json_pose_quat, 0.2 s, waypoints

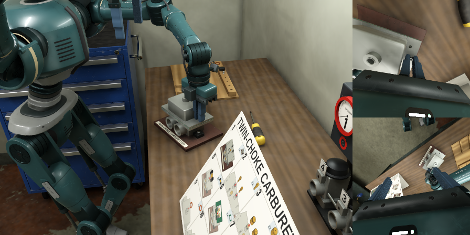R 390 -148 411, 0 0 -100, 0 100 0, 110. L 539 -37 92, 1 1 -100, 81 -59 0, 8. Base. Camera 738 -925 674, -25 80 -54, 96 26 -5
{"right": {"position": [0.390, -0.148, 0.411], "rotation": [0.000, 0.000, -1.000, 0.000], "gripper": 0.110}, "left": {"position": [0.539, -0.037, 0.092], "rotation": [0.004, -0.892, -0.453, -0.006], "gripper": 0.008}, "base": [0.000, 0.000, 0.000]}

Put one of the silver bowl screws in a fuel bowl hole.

{"right": {"position": [0.389, -0.147, 0.411]}, "left": {"position": [0.539, -0.038, 0.090], "rotation": [0.007, -0.895, -0.446, -0.006], "gripper": 0.000}}
